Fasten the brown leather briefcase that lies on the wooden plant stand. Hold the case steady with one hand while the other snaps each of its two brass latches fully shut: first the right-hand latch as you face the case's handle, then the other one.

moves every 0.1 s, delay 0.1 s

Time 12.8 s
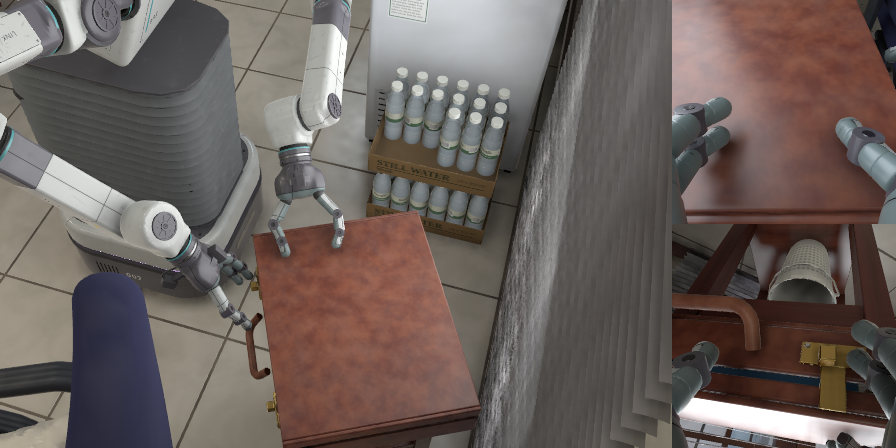C553 R456783416554584492485519597101t500440646i512559647m488558647e358667431 L488772437518556419402509485077t500547645i512454647m488452646e491717575

R485471498498500502500i500510500m500511500 L500489502t500527500i500478500m500480501
R488462499496500505500t500495500i500508499m500507499 L498478503m500480499
R490455501495500507500t500495499 L497462509t500514497i500488498m500487498
R490455502495501507500t500497500 L496458516t500505499
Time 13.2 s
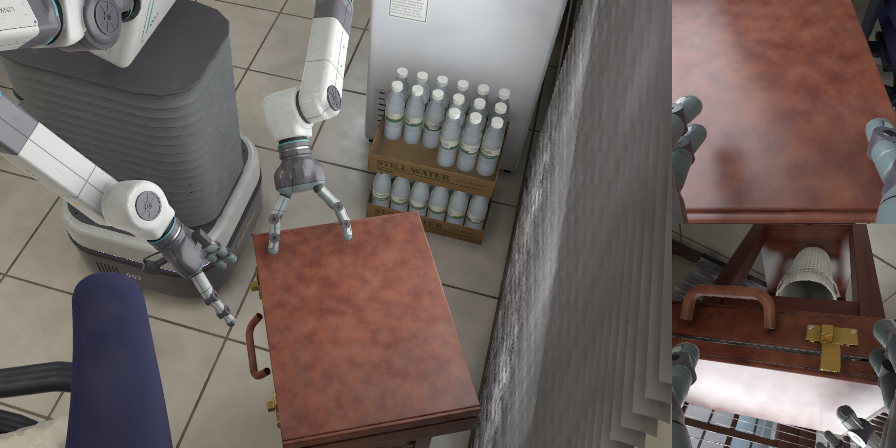C553 R450768414549586488484523596126t500427646i512573647m488573647e360645443 L488763438518557420402510485126t500573646i512431647m488429647e494713577

R493467502496501505500t500498500i500501500m500501500 L496467514
R496482501 L497482510i500498500
R497490499499500501500 L498491506m500499500
R497489499499500502500 L499491506
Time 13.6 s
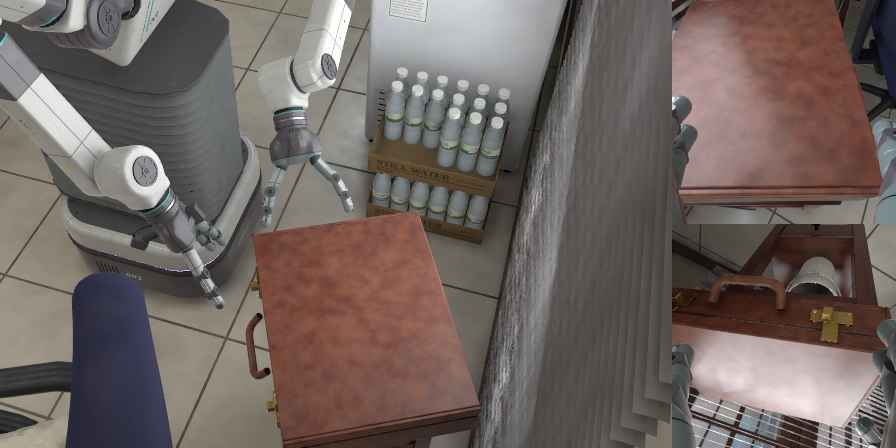C553 R448758414544588484484526595126t500424646i512574646m488574646e365633453 L486754443519557420402510485126t500576646i512426646m488426647e497708581

R500486501499500501500 L498490508
R501486502499499500500e505495504 L497490508
R498488502499500501500e499499501 L498490508
R496489502499500502500e495502499 L498490507
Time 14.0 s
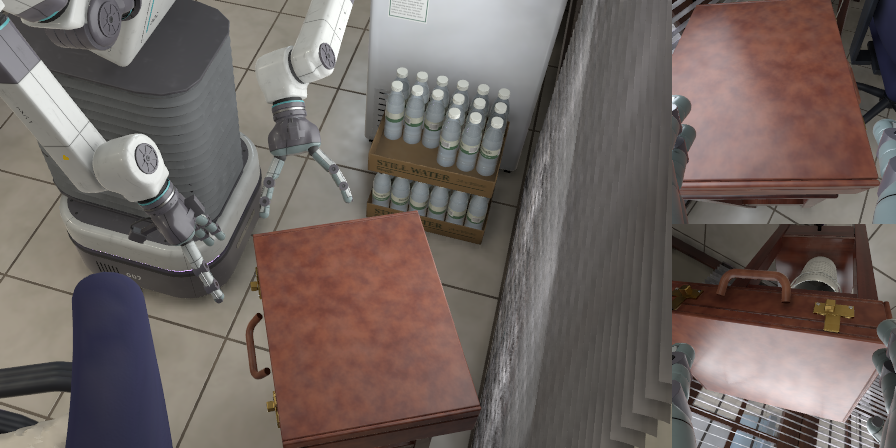C553 R448753415543588482483527595126t500424646i512574646m488574647e367630457 L486750446519556420402510485126t500576646i512426647m488426647e499706583

R495489501499500502500e490504498 L498489508
R494483500498500503500e485505501 L496483516
R493477499497501504500e481505504 L495476524
R493478499497501504500e485505504 L495479523
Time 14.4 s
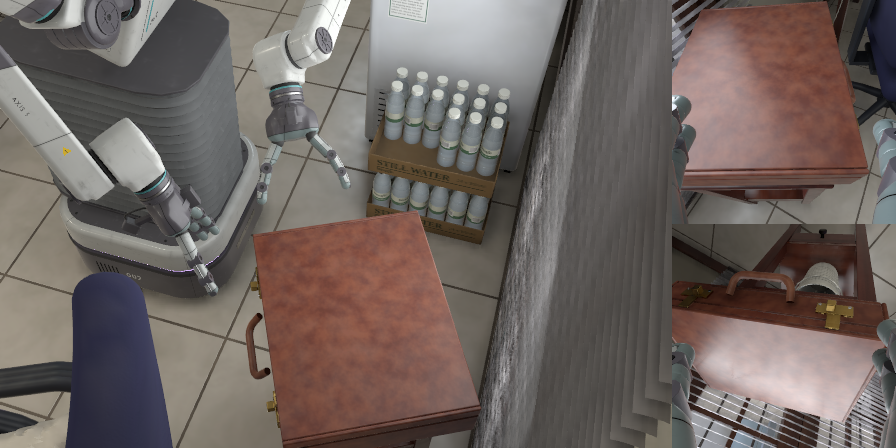C553 R446747414540589479483530594126t500424646i512574646m488574647e359631459 L485743452519556420402510485126t500576646i512426647m488426647e502702589

R495484500e492503501 L496486516
R498493500500500502500e499502498 L498494508
hold
hold
